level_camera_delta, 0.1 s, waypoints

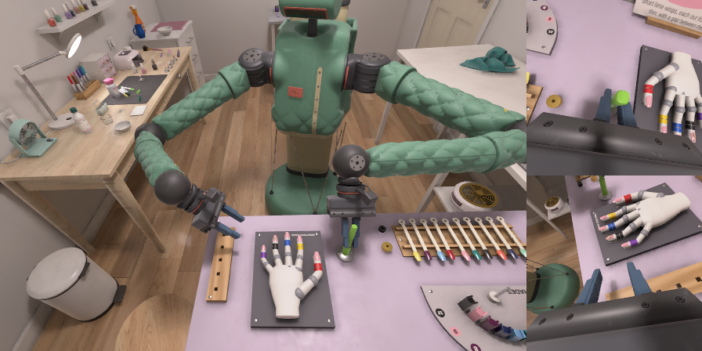R -114 601 403, 69 71 -12, -16 0 -99, 45. L 185 599 339, -2 78 -63, -100 -1 2, 12. Base. Camera 675, -5 71 71, 100 7 0

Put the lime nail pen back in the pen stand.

R492487501500501500540 L502496509500500499524 B500500500
